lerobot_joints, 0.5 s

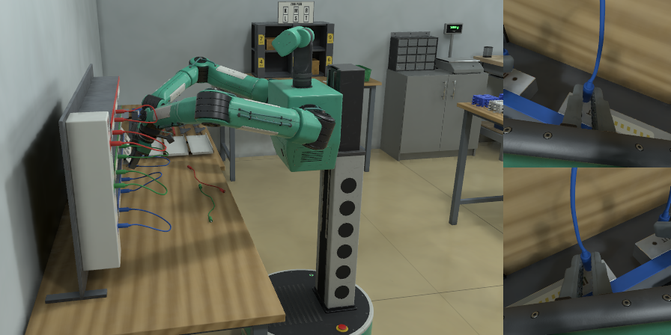R joints 109 37 -114 98 -91 45 -113, 695 -121 176, 42 33 -84, -1 93 36, 12. L joints 109 20 -114 92 -93 50 -100, 696 4 176, 43 -25 -87, -1 96 -28, 12. Torso joints 563. Base. Camera 624 1912 822, -18 -92 -33, -98 19 0
{"right_j1.pos": 108.7, "right_j2.pos": 37.2, "right_j3.pos": -114.2, "right_j4.pos": 98.2, "right_j5.pos": -90.6, "right_j6.pos": 45.4, "right_j7.pos": -112.7, "right_grip.pos": 11, "left_j1.pos": 109.5, "left_j2.pos": 20.1, "left_j3.pos": -114.4, "left_j4.pos": 91.6, "left_j5.pos": -93.1, "left_j6.pos": 49.5, "left_j7.pos": -100.4, "left_grip.pos": 11, "t1.pos": 563.0, "forward.pos": 0.0, "left.pos": 0.0, "turn_left.pos": 0.0}

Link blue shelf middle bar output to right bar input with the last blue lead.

{"right_j1.pos": 107.4, "right_j2.pos": 35.3, "right_j3.pos": -113.1, "right_j4.pos": 94.0, "right_j5.pos": -88.8, "right_j6.pos": 45.6, "right_j7.pos": -115.6, "right_grip.pos": 0, "left_j1.pos": 108.1, "left_j2.pos": 18.7, "left_j3.pos": -113.4, "left_j4.pos": 86.9, "left_j5.pos": -91.0, "left_j6.pos": 49.8, "left_j7.pos": -104.6, "left_grip.pos": 0, "t1.pos": 563.0, "forward.pos": -0.1, "left.pos": 0.0, "turn_left.pos": 0.0}
